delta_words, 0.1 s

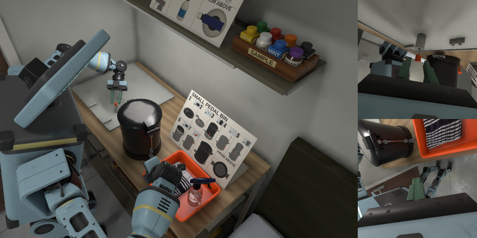R -73 883 569, -35 77 53, 47 63 -61, 0. L -316 1053 1150, -4 57 -82, 100 -1 -6, 32. Base. Camera 1137, 3 72 70, 100 -5 0

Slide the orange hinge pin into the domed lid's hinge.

R right 0 L down 4 tipaway 0 B500500500
